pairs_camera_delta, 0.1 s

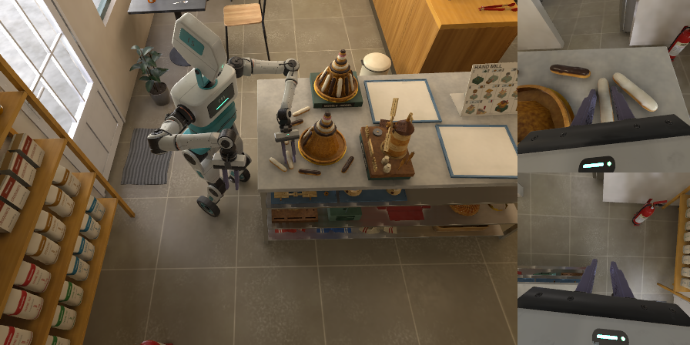R -116 60 1447, 2 73 68, -99 -7 9, 32. L 175 -66 1857, 15 95 27, -98 17 -5, 37. Base. Camera 1565, -4 -53 -85

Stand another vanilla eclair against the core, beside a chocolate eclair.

R: position x=+0 y=+0 z=+0 | L: position x=+0 y=+0 z=+0 rotation rx=+0.0 ry=+0.0 rz=-0.2 grip=-4
